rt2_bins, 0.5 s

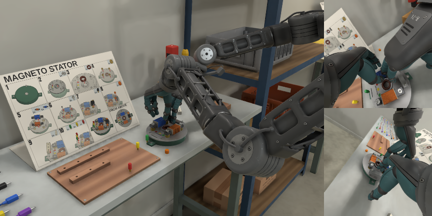R 605 63 53, 0 0 -100, 22 98 0, 86, tips 15 -4 125, 24 98 125, 6 97 125, -10 40 66. L 645 141 72, 0 -7 -100, -100 4 0, 31, tips 15 -24 124, 24 -70 125, 6 -70 125, -10 -40 66. Base. Camera 19 872 529, 59 -70 -41, -76 -65 1

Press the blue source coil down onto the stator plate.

0 128 129 118 128 128 128 26 128 128 128 128 128 128 128 128 128 128 128 128 128 129 119 128 128 128 175 128 128 128 128 128 128 128 128 128 128 128 128 128 128 128
